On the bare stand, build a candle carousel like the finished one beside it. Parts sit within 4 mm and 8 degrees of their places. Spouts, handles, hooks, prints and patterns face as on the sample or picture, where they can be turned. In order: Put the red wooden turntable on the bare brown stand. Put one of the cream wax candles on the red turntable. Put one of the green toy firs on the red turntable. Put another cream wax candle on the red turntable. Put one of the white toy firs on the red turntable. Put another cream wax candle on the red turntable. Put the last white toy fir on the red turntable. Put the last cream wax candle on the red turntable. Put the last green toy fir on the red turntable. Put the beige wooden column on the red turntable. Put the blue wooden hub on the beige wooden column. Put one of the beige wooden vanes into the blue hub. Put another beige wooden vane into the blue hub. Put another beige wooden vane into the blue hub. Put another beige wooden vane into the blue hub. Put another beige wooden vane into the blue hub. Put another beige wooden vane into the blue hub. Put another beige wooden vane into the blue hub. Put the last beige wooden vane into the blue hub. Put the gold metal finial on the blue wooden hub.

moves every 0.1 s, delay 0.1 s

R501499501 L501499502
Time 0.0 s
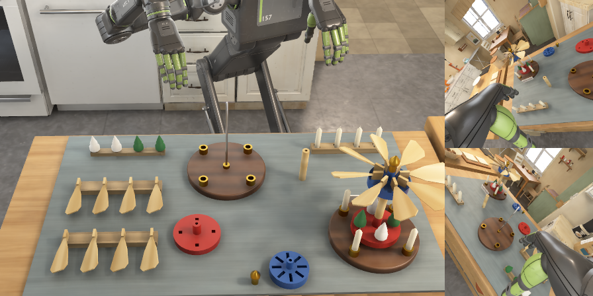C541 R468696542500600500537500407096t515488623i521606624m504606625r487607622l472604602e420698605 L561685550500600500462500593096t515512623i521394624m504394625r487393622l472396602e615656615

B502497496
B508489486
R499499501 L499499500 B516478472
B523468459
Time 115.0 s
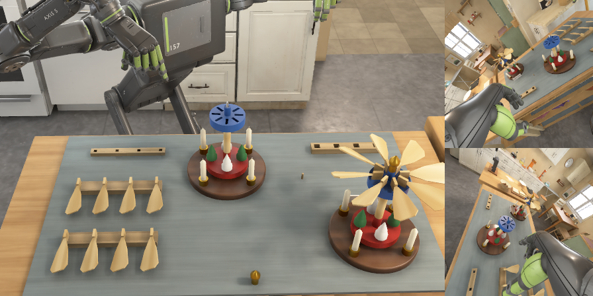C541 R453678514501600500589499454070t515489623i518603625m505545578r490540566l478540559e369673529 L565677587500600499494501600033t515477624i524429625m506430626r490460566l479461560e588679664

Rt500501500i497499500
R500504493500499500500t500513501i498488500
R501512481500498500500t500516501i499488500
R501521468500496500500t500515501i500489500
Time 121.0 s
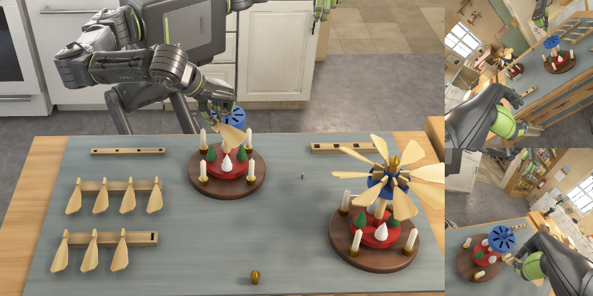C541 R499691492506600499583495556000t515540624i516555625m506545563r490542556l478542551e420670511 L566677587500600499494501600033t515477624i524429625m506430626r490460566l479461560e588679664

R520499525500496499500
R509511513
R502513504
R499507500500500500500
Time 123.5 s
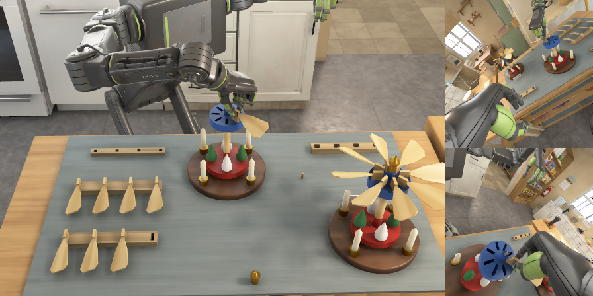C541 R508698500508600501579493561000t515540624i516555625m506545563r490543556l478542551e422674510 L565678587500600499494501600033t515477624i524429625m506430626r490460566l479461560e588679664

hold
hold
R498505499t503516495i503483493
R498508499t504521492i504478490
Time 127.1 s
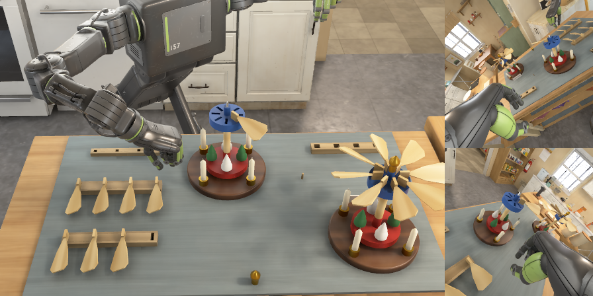C541 R463714465503600502596497526005t515533624i515562625m506543574r490540566l478539560e396682512 L565677587500600499494501600033t515477624i524429625m506430626r490460566l479461560e588679664

R463529468500513502500e494510500
R464530468500512502500
R467532470500511502500
R471532474500509502500
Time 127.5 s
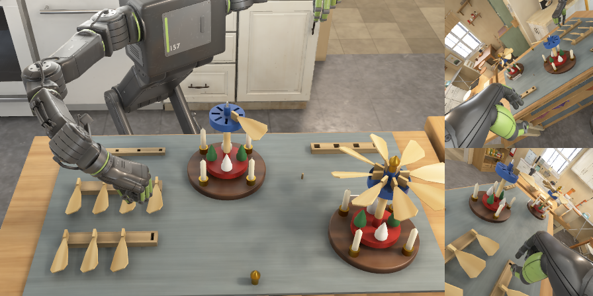C541 R447728451500600503600499508005t515533624i515562625m506543574r490540566l478539560e394687512 L565677587500600499494501600033t515477624i524429625m506430626r490460566l479461560e588679664

R480530483500506501500
R490526492
R497515498499501500500
R499503501499501500500
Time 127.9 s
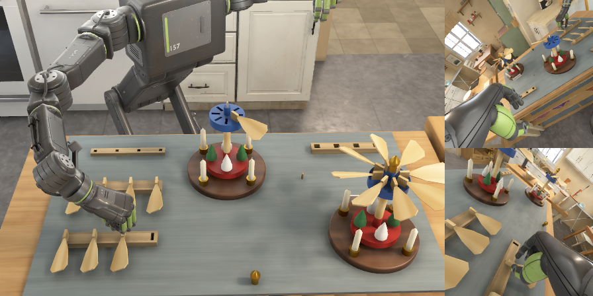C541 R441739446500600504600500502005t515533624i515562625m506543574r490540566l478539560e396692511 L565678587500600499494501600033t515477624i524429625m506430626r490460566l479461560e588679664

R500498502
R500498501
hold
R501502502
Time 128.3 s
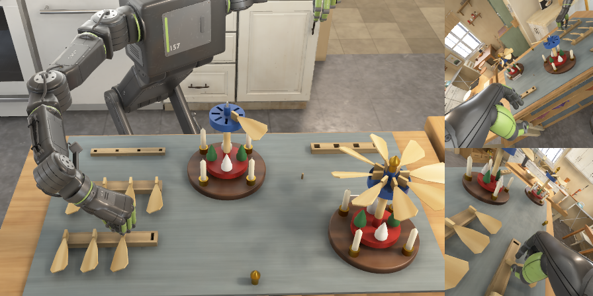C541 R441739446500600503600500502005t515533624i515562625m506543574r490540566l478539560e396692511 L565677587500600499494501600033t515477624i524429625m506430626r490460566l479461560e588679664

R502506503
R501509502
R500509502
R500507502
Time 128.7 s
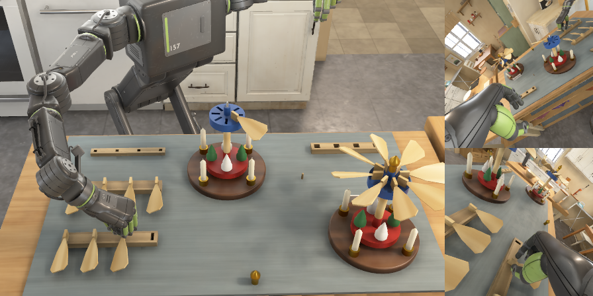C541 R441743447500600503600500502005t515533624i515562625m506543574r490540566l478539560e395693512 L565677587500600499494501600033t515477624i524429625m506430626r490460566l479461560e588679664

R500504501
hold
R500500501
hold
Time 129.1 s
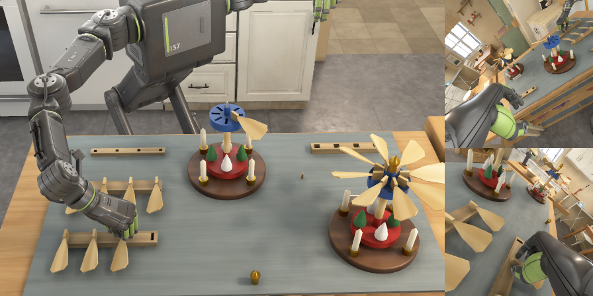C541 R442745447500600503600500502005t515533624i515562625m506543574r490540566l478539560e395694512 L565677587500600499494501600033t515477624i524429625m506430626r490460566l479461560e588679664

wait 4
R500498502
hold
hold
hold
Rt500504500i501495500
hold
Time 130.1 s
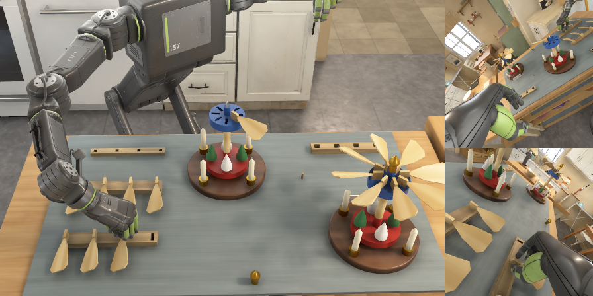C541 R442744447500600503600500502005t515533624i515562625m506543574r490540566l478539560e395694512 L565677587500600499494501600033t515477624i524429625m506430626r490460566l479461560e588679664

Ri501495500
Rt499504500i500495500
Ri500495500
Rt499500500i500496500
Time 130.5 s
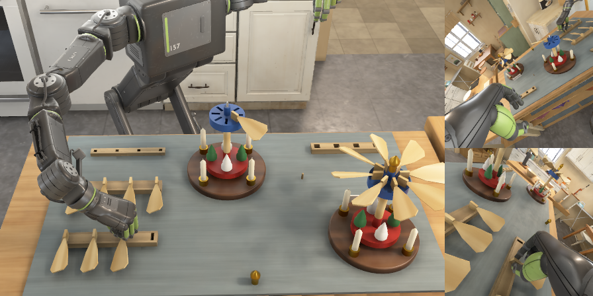C541 R442744447500600503600500502000t515537624i516556626m506543574r490540566l478539560e395694512 L565677587500600499494501600033t515477624i524429625m506430626r490460566l479461560e588679664

Rt501504498i501494497m500500499r500500499l501500499
Rt501511496i502489495m500500497r500500497l501500497
Rt502516494i503487493
Ri502487495m500500497r500500497l501500497
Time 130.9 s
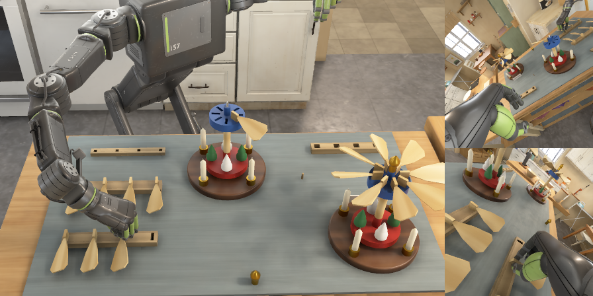C541 R442744447500600503600500502000t515537624i516554625m506543572r490540564l479539558e395694512 L565678587500600499494501600033t515477624i524429625m506430626r490460566l479461560e588679664

R500493501i502487495m500500497r500500497l501500497
R500480501t501513496m500500497e500489499
R504467505500501500500m500500497r500500497l500500498e496483502
R512458513499502500500m500500497r500500497l500500498
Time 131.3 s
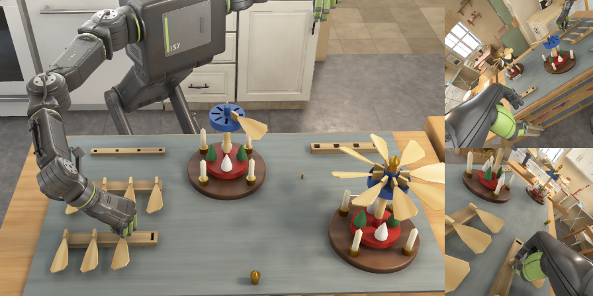C541 R442739447500600503600500501000t515539624i516554625m507544569r490540561l480539555e394690512 L565677587500600499494501600033t515477624i524429625m506430626r490460566l479461560e588679664

R520457521499502500500
R528459527499503499500t502513495m500500497r500501498l500501498
R533464530499503498500
R535467532498503498500e492487505
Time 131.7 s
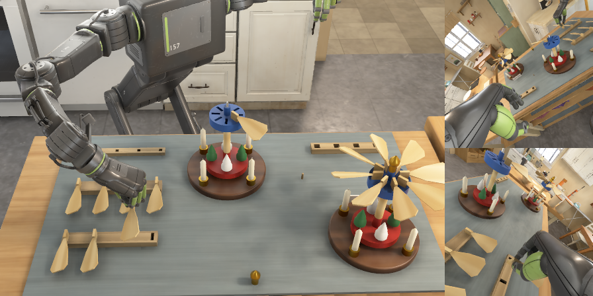C541 R452722456501600501600499497000t515539624i516554625m507544565r490540558l479539552e388684515 L565677587500600499494501600033t515477624i524429625m506430626r490460566l479461560e588679664

R536469533498503499500m500501498r499501499l500501499
R537470534499503499500
R538471535499502498500
R538472534499502498500r500501499l500501499
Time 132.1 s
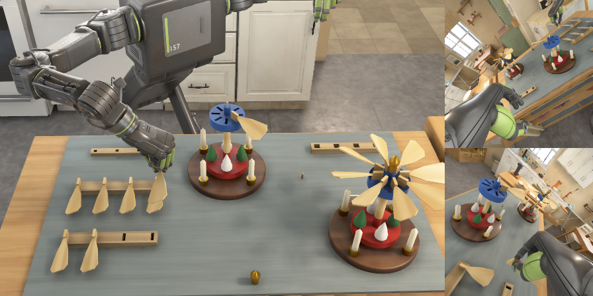C541 R468708470502600499600497493000t515539624i516554625m507545563r490541557l478541551e388679516 L565677587500600499494501600033t515477624i524429625m506430626r490460566l479461560e588679664

R538473534499503499500e514484497
R538473534499503499500e515482498
R538474535499502499500e519481498
R537477535499502499500e521482498
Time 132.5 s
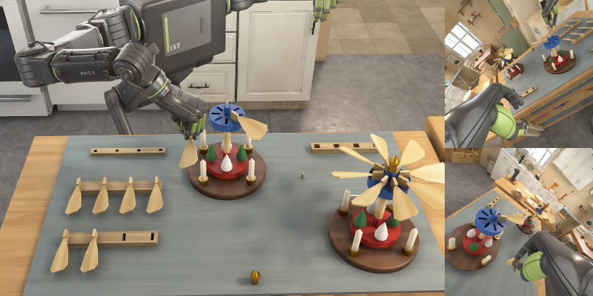C541 R486697484504600496599495489000t515539624i516554625m507545563r490542556l478542551e395671514 L565677587500600499494501600033t515477624i524429625m506430626r490460566l479461560e588679664

R534480532e523483498
R529486527499501499500e520486499
R521496520
R510507511
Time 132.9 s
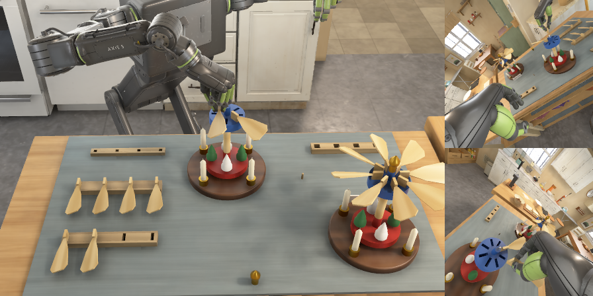C541 R500690497505600495599495488000t515539624i516554625m507545563r490542556l478542551e404665514 L566678587500600499494501600033t515477624i524429625m506430626r490460566l479461560e588679664

R503511504
hold
R498501500
hold
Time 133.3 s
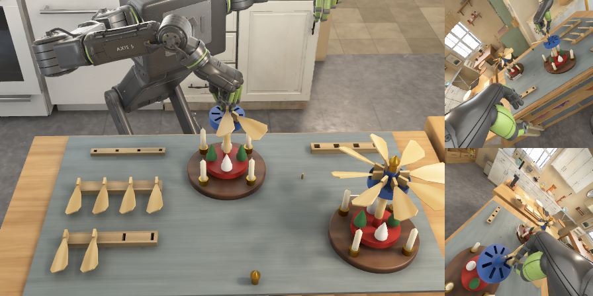C541 R502693499505600495599494487000t515539624i516554625m507545563r490542556l478542551e404667513 L565678587500600499494501600033t515477624i524429625m506430626r490460566l479461560e588679664

hold
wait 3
R498499500
hold
hold
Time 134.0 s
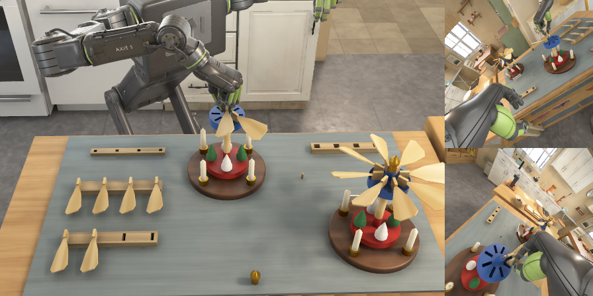C541 R502693499505600495599494487000t515539624i516554625m507545563r490542556l478542551e404667513 L565678587500600499494501600033t515477624i524429625m506430626r490460566l479461560e588679664

hold
R499500501500502501500
R499502501500503502500
R499503501
R499503501
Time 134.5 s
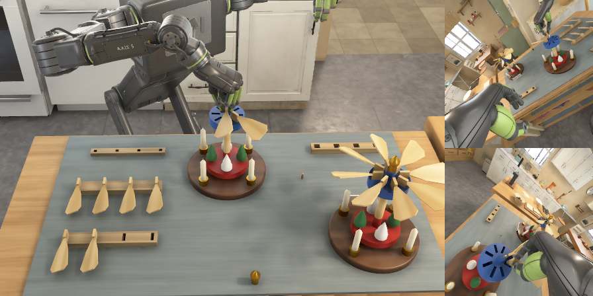C541 R502694499503600495599496485000t515539624i516554625m507545563r490542556l478542551e404666513 L566678587500600499494501600033t515477624i524429625m506430626r490460566l479461560e588679664

R499503501
R499503500
R498504500
R498505501
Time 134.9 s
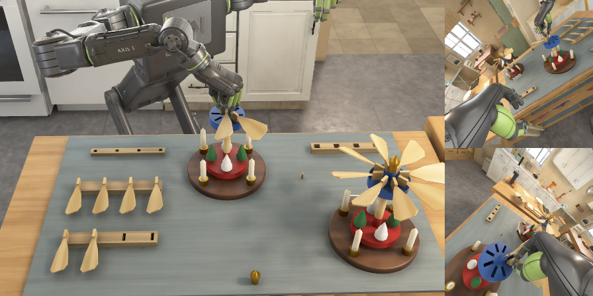C541 R502696499503600495599496485000t515539624i516554625m507545563r490542556l478542551e404667513 L566678587500600499494501600033t515477624i524429625m506430626r490460566l479461560e588679664

R499507501t503513495r500501499
R499508501
R499507500
hold
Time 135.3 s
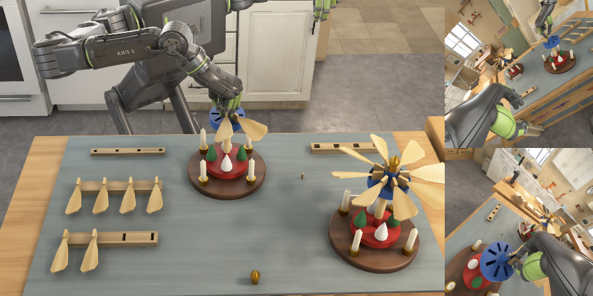C541 R502698499504600495599495485000t515539623i516554625m507545563r490543556l478542550e403668513 L565678587500600499494501600033t515477624i524429625m506430626r490460566l479461560e588679664

hold
hold
R498506500t504518493i504480491
R498508500t504520492i504478490
